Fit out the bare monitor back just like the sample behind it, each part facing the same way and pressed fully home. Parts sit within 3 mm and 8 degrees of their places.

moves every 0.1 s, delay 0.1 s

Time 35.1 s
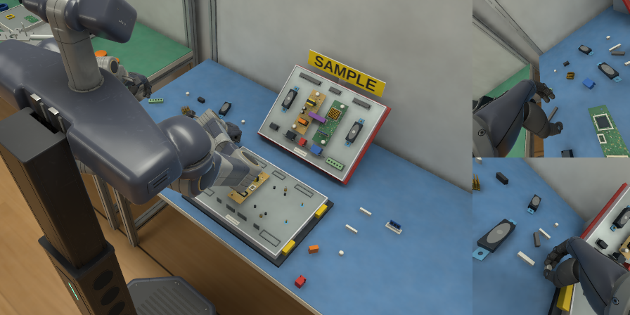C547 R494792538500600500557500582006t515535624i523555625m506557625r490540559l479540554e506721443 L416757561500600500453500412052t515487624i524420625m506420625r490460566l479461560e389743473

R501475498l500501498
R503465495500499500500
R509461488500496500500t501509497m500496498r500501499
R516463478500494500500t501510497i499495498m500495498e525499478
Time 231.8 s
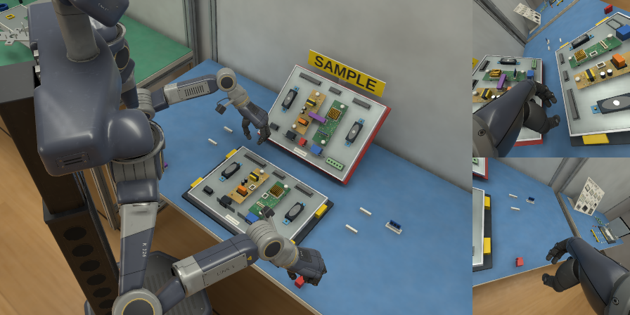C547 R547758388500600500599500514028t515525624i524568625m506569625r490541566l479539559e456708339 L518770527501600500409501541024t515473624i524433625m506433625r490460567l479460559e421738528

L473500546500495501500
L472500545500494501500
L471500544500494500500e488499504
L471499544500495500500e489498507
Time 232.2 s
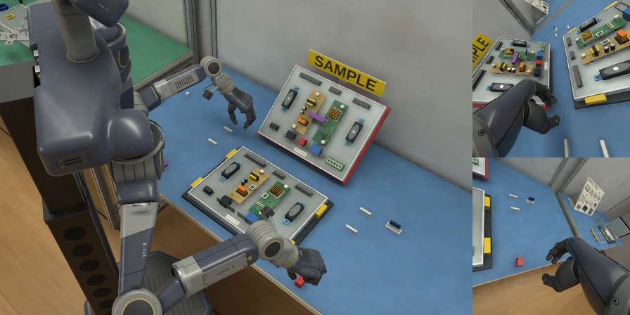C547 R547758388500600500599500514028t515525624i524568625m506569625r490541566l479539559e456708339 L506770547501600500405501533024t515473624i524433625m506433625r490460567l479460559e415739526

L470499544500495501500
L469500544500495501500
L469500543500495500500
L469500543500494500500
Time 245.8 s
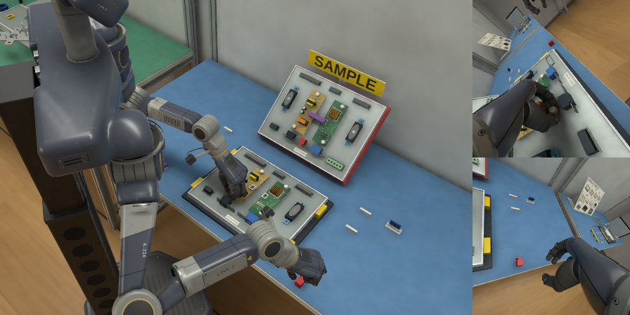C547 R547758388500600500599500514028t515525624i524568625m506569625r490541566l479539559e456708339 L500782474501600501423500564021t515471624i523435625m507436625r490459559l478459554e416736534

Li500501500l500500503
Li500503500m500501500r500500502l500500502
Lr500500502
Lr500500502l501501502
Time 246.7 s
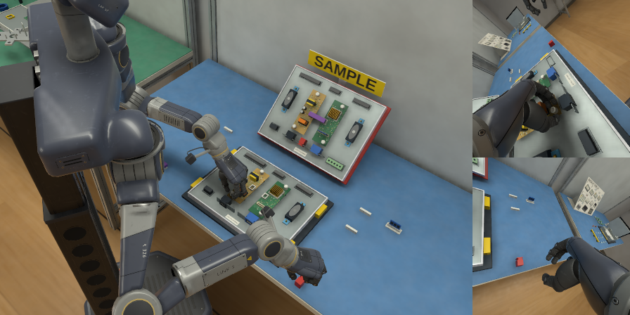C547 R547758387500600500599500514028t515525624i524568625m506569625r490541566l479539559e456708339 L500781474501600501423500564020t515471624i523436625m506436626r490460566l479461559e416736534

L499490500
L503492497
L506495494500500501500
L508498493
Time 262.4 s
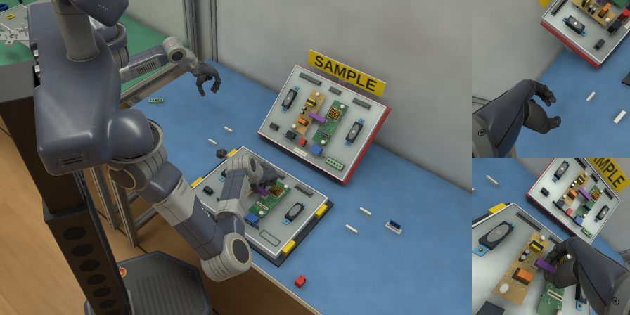C547 R522779477500600501564500577012t515532624i523559625m507559625r490542556l478542551e498721378 L477757575500600500416500446029t515475625i523431625m507431626r490460566l479461559e382726538

R499506499t503526490i498488496m499488495
R499508499t504528488i498487495
R500510499t504528489m499488495r500500499
R500512499
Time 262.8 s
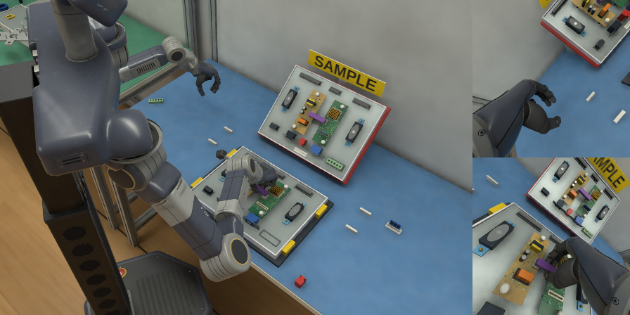C547 R522780477500600501564499577010t514533624i523558625m506558625r490543557l478542551e498722378 L476757575500600500416500446029t515475625i523431625m507431626r490460566l479461559e382726538

R499513499i499489496
R500513498m500488495
hold
hold
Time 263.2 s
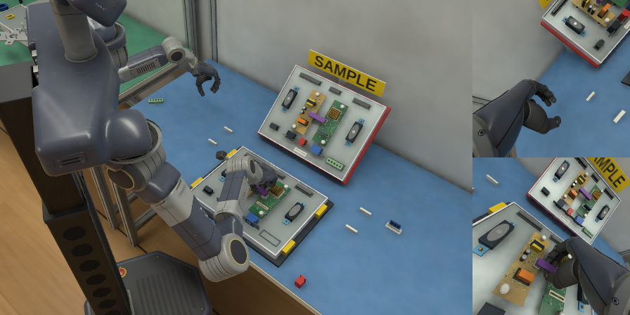C547 R522780477500600501564499577010t514532624i524557624m506557624r490543556l478542551e498722378 L476757575500600500416500446029t515475625i523431625m507431626r490460566l479461559e383726538

R499511498
R499509498
R499506498e502499500
R499502498
R499499498
R499497499
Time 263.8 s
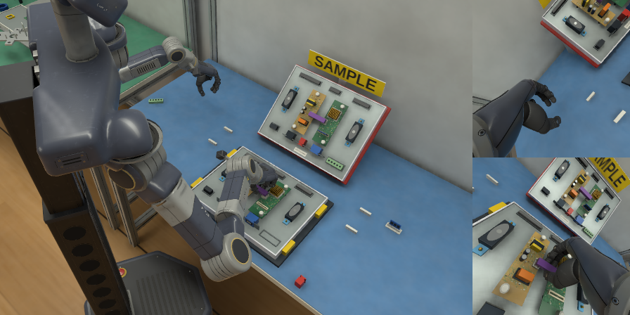C547 R522780477500600501564499577010t515533624i524558625m506558624r490543556l478542551e499721378 L477758575500600500416500446029t515475625i523431625m507431626r490460566l479461559e383726538

hold
hold
hold
R499499499
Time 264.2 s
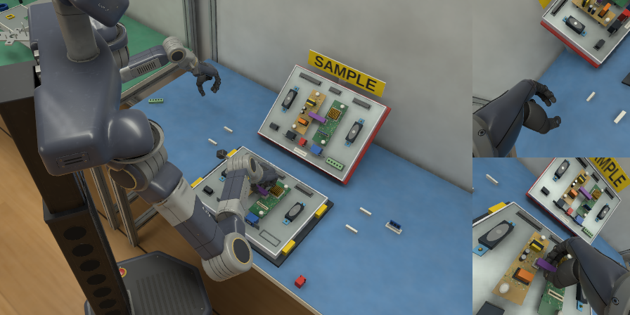C547 R522780477500600500564500577010t515533624i524558625m506558625r490543556l478542551e499721378 L477757575500600500416500446029t515475625i523431625m507431626r490460566l479461559e382726538

Rt501514496i499494498m500493497
Rt500499500i500499500m500499500
Rt500499500i500502500m500501500
Rt500498500i500503500m500503500
Rt500498500i500504500m500504500
Rt500496500i500505500m500506500r500499502l500499501
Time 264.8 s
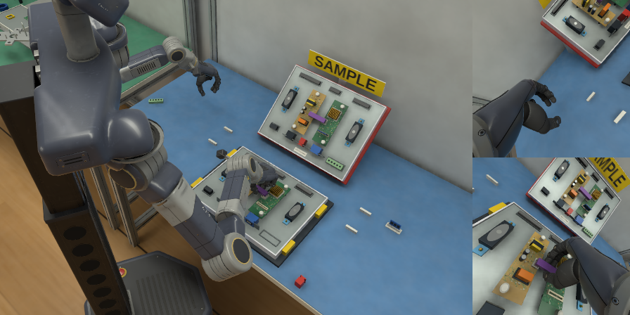C547 R522779477500600500564500577015t515530625i524560625m506560625r490543556l478542551e499721378 L477757575500600500416500446029t515475625i523431625m507431626r490460566l479461559e382726538

Rt500497500r500497503l500499504
Rt500499500r500498506l500499503
Rr500499504l501499505
Rr500500503l500500503
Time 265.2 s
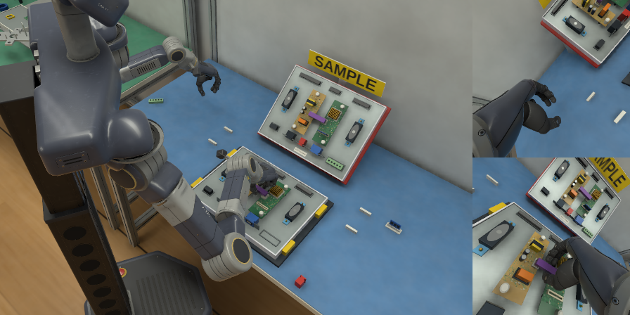C547 R522779477500600500564500577023t515527625i524565625m506566625r490540559l478540554e499721378 L477757575500600500416500446029t515475625i523431625m507431626r490460566l479461559e382726538

Ri500501500r500500502l500500503
Rr500500502l500500502
Rr500500502
Rr500500502
Rr500500502l501500501
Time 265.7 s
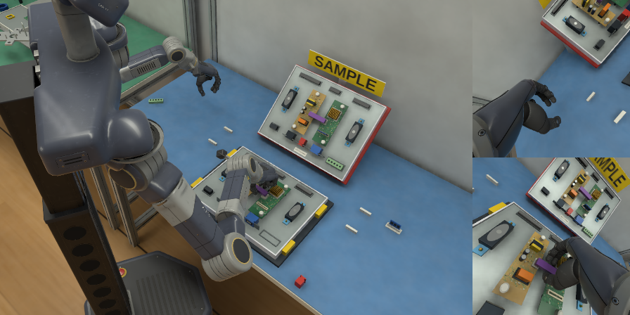C547 R522779477500600500564500577023t515528625i524566625m506566625r490540564l478540558e499721378 L477757575500600500416500446029t515475625i523431625m507431626r490460566l479461559e382726538

R499497499r500500502
R499491499l500499501
R501484495t500492500i500508500m500508500l500499501
R504478487m500509500
R508479475500501500500m500507500
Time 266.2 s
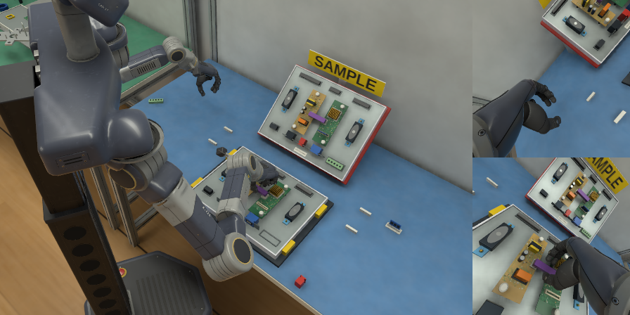C547 R523776476500600500564500577026t515526625i524567625m506567625r490540566l478539560e499720377 L477757575500600500416500446029t515475625i523431625m507431626r490460566l479461559e382726538

R512487462e495482468
R515494454e491478462
R516498452500501500500e488477463
R516500452
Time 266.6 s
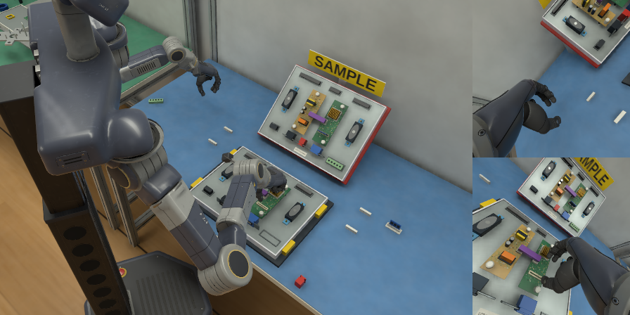C547 R528769462500600501565500576039t515520625i524574625m506574625r490540566l479539560e497713363 L477757575500600500416500446029t515475625i523431625m507431626r490460566l479461559e382726538

R516500452
R516500453
R517499453500501500500
R516499452
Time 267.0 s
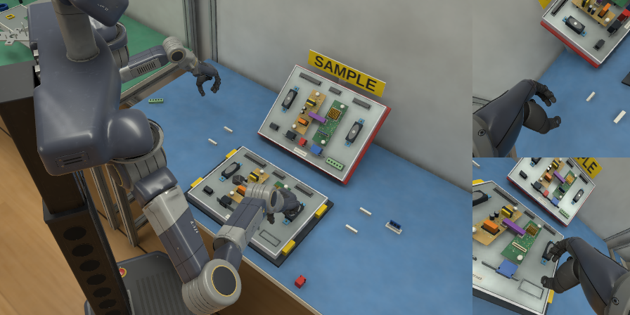C547 R536770441500600501565499576039t515520625i524574625m506574625r490540566l479539560e491702349 L477757575500600500416500446029t515475625i523431625m507431626r490460566l479461559e382726538

R516500452499501500500e495465482
R516501454
R516503454500501500500
R515508456
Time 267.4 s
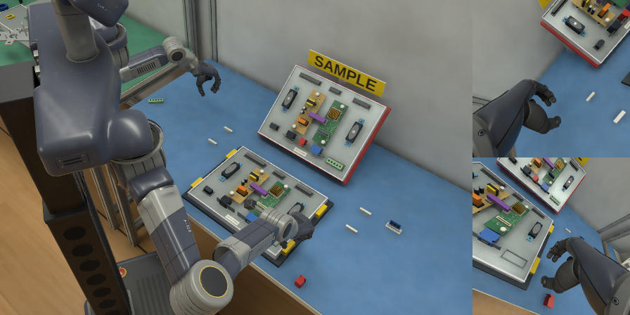C547 R544770420500600500566500575039t515520625i524574625m506574625r490540566l479539560e488687340 L477757575500600500416500446029t515475625i523431625m507431626r490460566l479461559e382726538

R512515462500501500500
R509521472
R505522483
R502519492
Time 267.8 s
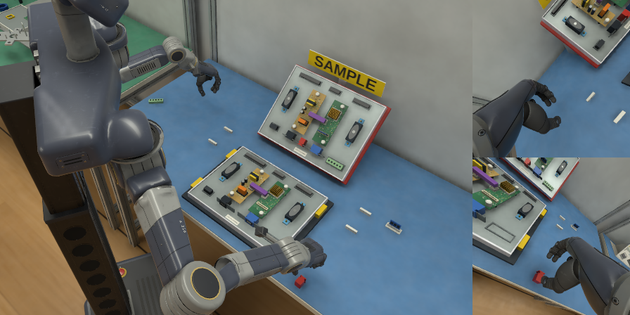C547 R550776403500600500568500574039t515520625i524574625m506574625r490540566l479539560e484686338 L477757575500600500416500446029t515475625i523431625m507431626r490460566l479461559e382726538

R500513497
R499507500
hold
hold
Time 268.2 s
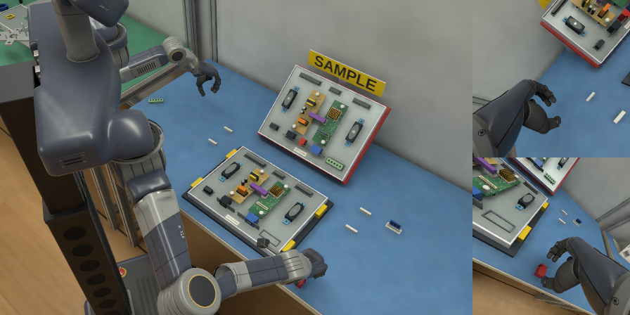C547 R551783401500600500568500574039t515520625i524574625m506574625r490540566l479539560e482692339 L477757575500600500416500446029t515475625i523431625m507431626r490460566l479461559e382726538

hold
hold
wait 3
R499502500
R498506500500501500500e503502502
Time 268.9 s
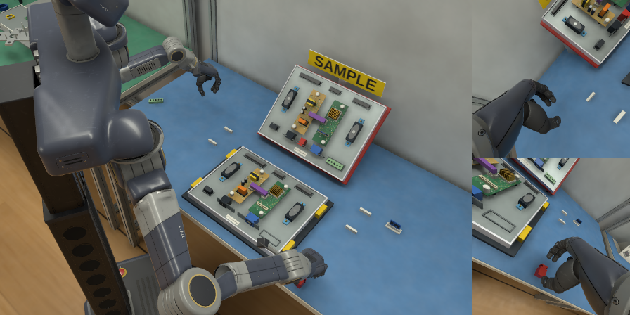C547 R551783401500600500568500574039t515520625i524574625m506574625r490540566l479539560e482692339 L477757575500600500416500446029t515475625i523431625m507431626r490460566l479461559e382726538

R498510500e503504503
R499512500
R499511500
R499508500
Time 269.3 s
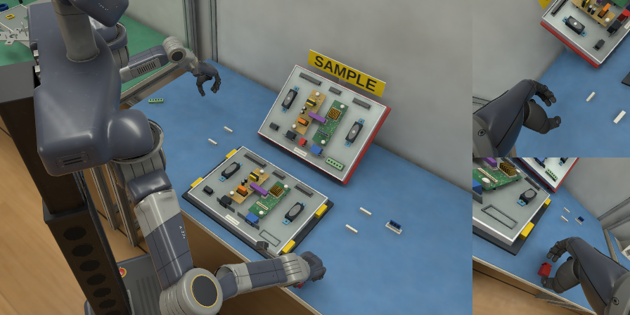C547 R551788401500600500568500573039t515520625i524574625m506574625r490540566l479539560e483694340 L477757575500600500416500446029t515475625i523431625m507431626r490460566l479461559e382726538

R499504499
hold
hold
Rt500506500i500497500m500496500
Rt500507500i500496500m500495500
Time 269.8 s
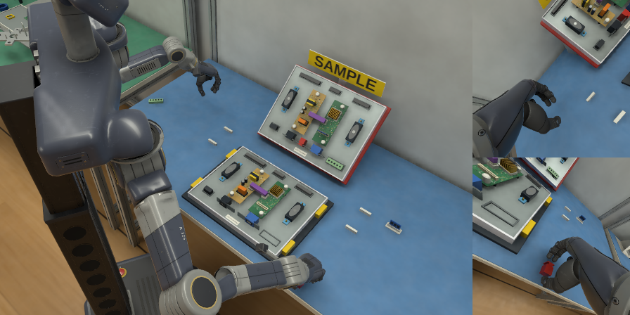C547 R551789401500600500568500573039t515520625i524574625m506574625r490540566l479539560e482697341 L477757575500600500416500446029t515475625i523431625m507431626r490460566l479461559e382726538

Ri500496500m500495500
Rt500506500i500496500m500495500
Rt500505500i500496500m500495500
Rt500505500i500496501m500495500
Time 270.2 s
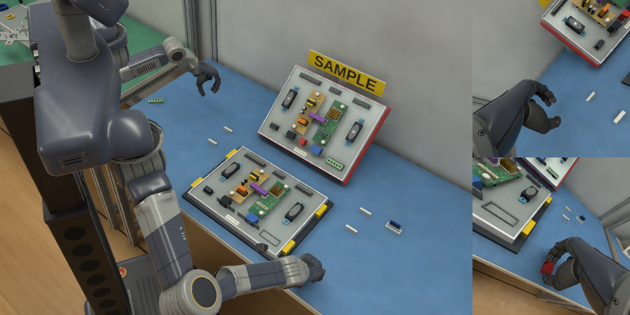C547 R551789401500600500568500573027t515527625i524569625m506569625r490540566l479539560e482697341 L477757575500600500416500446029t515475625i523431625m507431626r490460566l479461559e382726538

Rt500501499i500501500m500499499
Rt501508497i499498499m500497498r500500499l500500499
Rt501515495i499495498m500494497r500500497l501500497
Rt502519495i499492498m500491497
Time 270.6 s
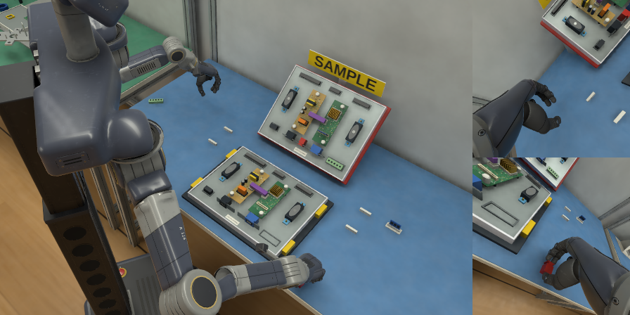C547 R551789401500600500568500573025t515528624i524568625m506567625r490540566l479539560e482697341 L477757575500600500416500446029t515475625i523431625m507431626r490460566l479461559e382726538

Rt501517495r500500497
Ri499492498r500500497l501500497
hold
Rr500500497
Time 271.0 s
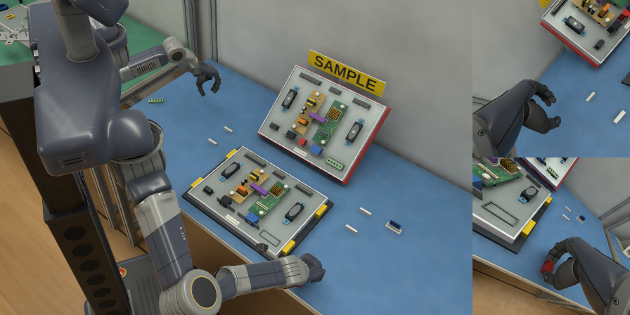C547 R551789401500600500568500573023t515530624i524568625m507567625r490540562l479539556e482697341 L477757575500600500416500446029t515475625i523431625m507431626r490460566l479461559e382726538

Rr500500497l500500498
R499498500
R499493500r500501497l500501498
R499486500
R499474500e503478493
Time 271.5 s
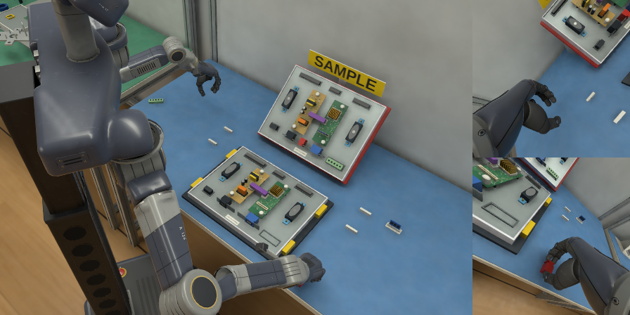C547 R551788401500600500568500573023t515530624i524568625m507567625r491540558l479539553e482696340 L477757575500600500416500446029t515475625i523431625m507431626r490460566l479461559e382726538

R498462501500499500500r499501499l500501499e502471491
R493455505500494500500e498471491
R488455510500490500500e495475492
R484465514500486500500t501515496r500501499l500501499e495486495
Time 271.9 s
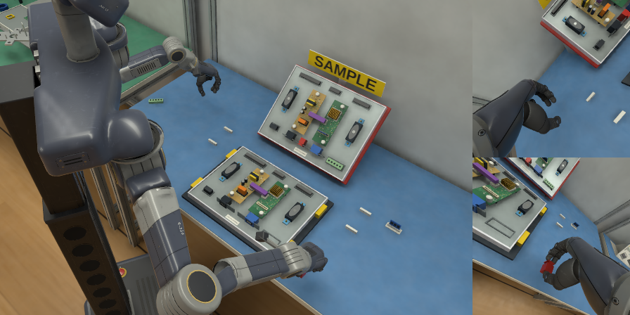C547 R550773402500600500565500576023t515530624i524568625m507567625r490541557l479541552e482684337 L477757575500600500416500446029t515475625i523431625m507431626r490460566l479461559e382726538

R481478516500483501500e497497498
R481490517501482501500e499504500
R481497517501482500500
R481499517500482500500
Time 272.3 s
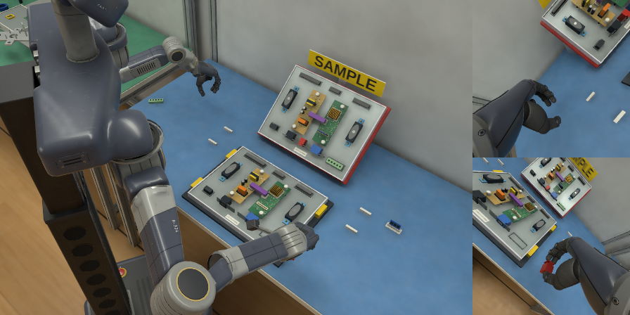C547 R542762409500600500545500589023t515530624i524568625m507567625r490542556l478542551e481681335 L477757575500600500416500446029t515475625i523431625m507431626r490460566l479461559e382726538

R480500517500482500500
R480500517500483500500
R481499517500483500500
R481499517500482501500e511501505
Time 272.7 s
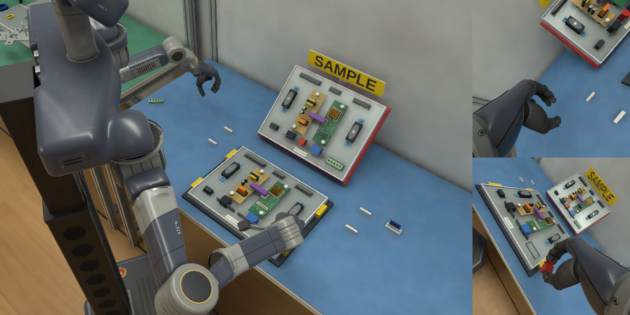C547 R534762416501600500519500598023t515530624i524568625m507567625r490542556l478542551e482684336 L477757575500600500416500446029t515475625i523431625m507431626r490460566l479461559e382726538

R480500517500482501500
R480500516500482500500
R480500517500483500500
R481500517500483500500
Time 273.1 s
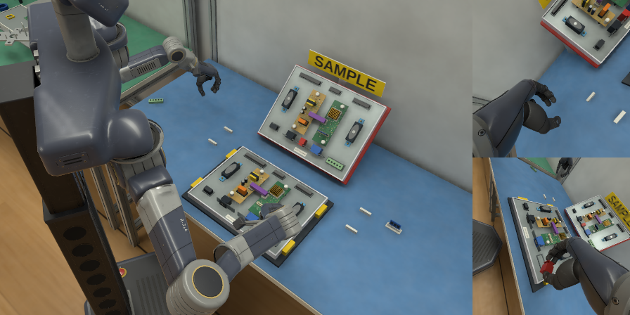C547 R525762423500600500492500600023t515530624i524568625m507567625r490542556l478542551e487686339 L477757575500600500416500446029t515475625i523431625m507431626r490460566l479461559e382726538

R481499516500482500500e516501510
R480499516500482501500e517501511
R480500516500483501500e517503513
R481500517500483500500e518502514
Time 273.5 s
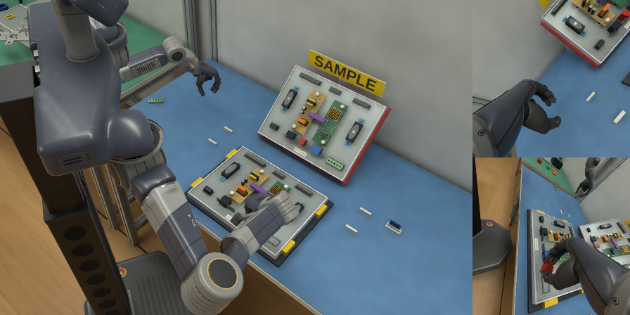C547 R517762431500600500465500594023t515530624i524568625m507567625r490542556l478542551e494687344 L477757575500600500416500446029t515475625i523431625m507431626r490460566l479461559e382726538

R481499517500482500500e519501515
R480499516500482500500e519502517
R481500516501483500500e518503518
R482500516501484500500
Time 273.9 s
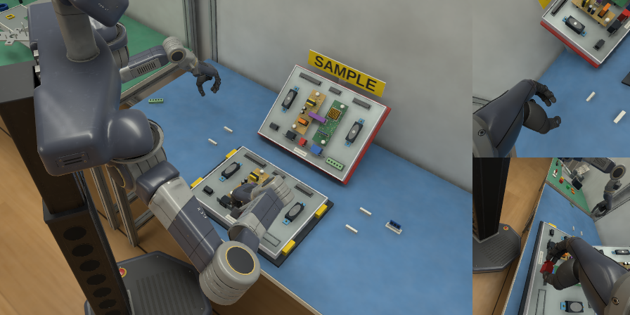C547 R508762438500600500441500581023t515530624i524568625m507567625r490542556l478542551e502687351 L477757575500600500416500446029t515475625i523431625m507431626r490460566l479461559e382726538

R483499515500485500500
R486499512500487500500
R489500509500490500500
R492500505500493500500
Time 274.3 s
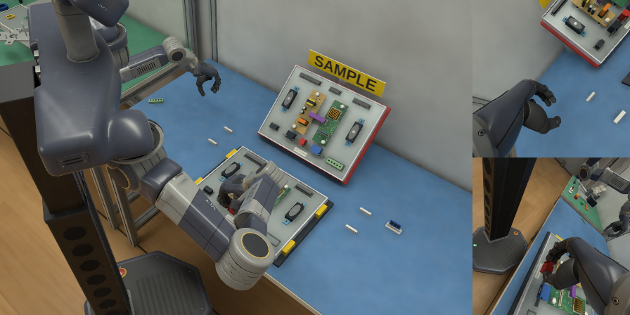C547 R501762445500600500424500565023t515530624i524568625m507567625r490542556l478542551e508689359 L477757575500600500416500446029t515475625i523431625m507431626r490460566l479461559e382726538

R495499503500496500500
hold
hold
R499500499
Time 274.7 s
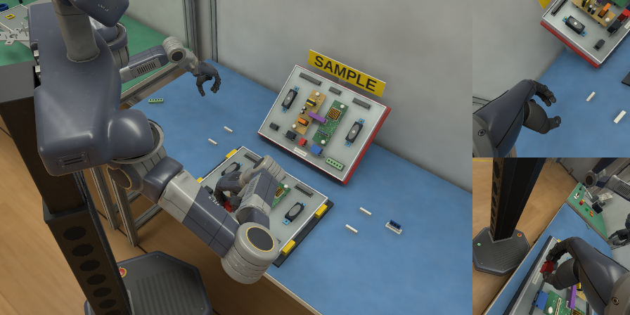C547 R499762447500600500419500559023t515530624i524568625m507567625r490542556l478542551e510689362 L477757575500600500416500446029t515475625i523431625m507431626r490460566l479461559e382726538

hold
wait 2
B501497503
B503490513
B506479527
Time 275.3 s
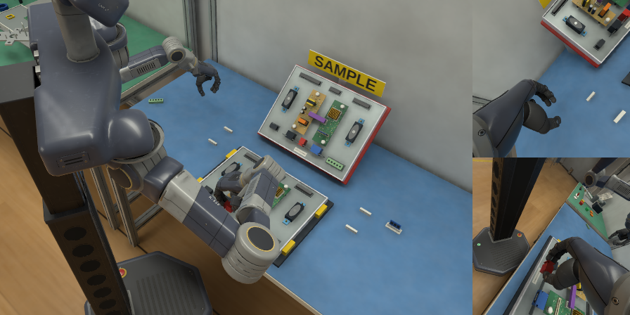C547 R499762447500600500419500559023t515530624i524568625m507567625r490542556l478542551e511689361 L476758575500600500416500446029t515475625i523431625m507431626r490460566l479461559e382726538

B509468541
B512458552
B515451560
B517447567
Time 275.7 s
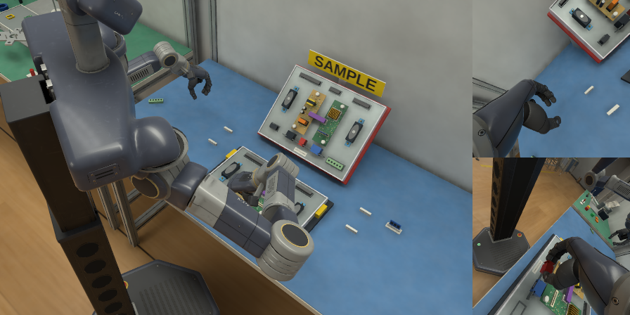C547 R508762445500600500412500547023t515530624i524568625m507567625r490542556l478542551e528689362 L468757569500600500424500435029t515475625i523431625m507431626r490460566l479461559e380726523

B518445571
B518445572
B517446569
B516450563
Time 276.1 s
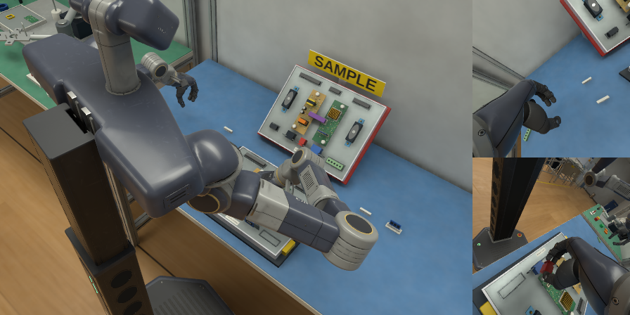C547 R523762446500600500404500527023t515530624i524568625m507567625r490542556l478542551e560689370 L457757559500600500440500420029t515475625i523431625m507431626r490460566l479461559e381726494

B514457555
B511465545
B507474533
B504485519
